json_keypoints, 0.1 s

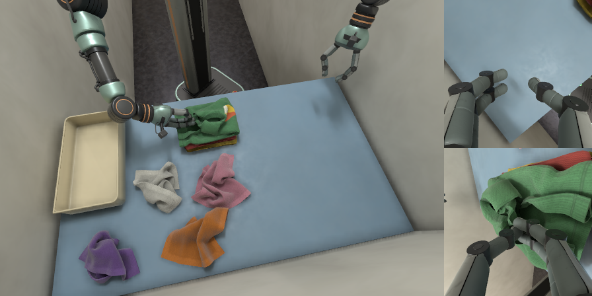R 388 -466 96, 45 68 -58, -32 -48 -82, 0, tips 0 -2 145, 12 2 147, -12 7 147. L 678 -54 207, 14 -42 -90, -98 -17 -8, 29, tips 0 23 145, 12 -22 147, -12 -22 147. Base. Camera 743 -688 760, -27 30 -92, 74 67 0
{"right": {"points": [334.0, -547.6, 165.3, 390.8, -460.8, 104.2, 384.5, -470.4, 87.9], "thumb": [0.0, -1.9, 144.5], "index": [11.5, 1.9, 146.7], "middle": [-11.5, 6.7, 146.5]}, "left": {"points": [660.3, -3.6, 315.0, 653.7, -58.0, 205.5, 701.4, -49.6, 209.3], "thumb": [0.0, 23.2, 145.4], "index": [11.5, -22.5, 146.7], "middle": [-11.5, -22.4, 146.7]}, "base": [0.0, 0.0, 0.000]}

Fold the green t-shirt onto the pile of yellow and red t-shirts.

{"right": {"points": [332.8, -549.4, 163.5, 389.5, -462.9, 101.7, 382.9, -472.9, 85.1], "thumb": [0.0, 25.4, 125.2], "index": [11.5, -21.6, 132.0], "middle": [-11.5, -17.3, 133.2]}, "left": {"points": [660.5, -3.5, 314.9, 654.0, -58.0, 205.5, 701.5, -49.6, 209.2], "thumb": [0.0, 23.1, 145.4], "index": [11.5, -22.6, 146.6], "middle": [-11.5, -22.7, 147.0]}}
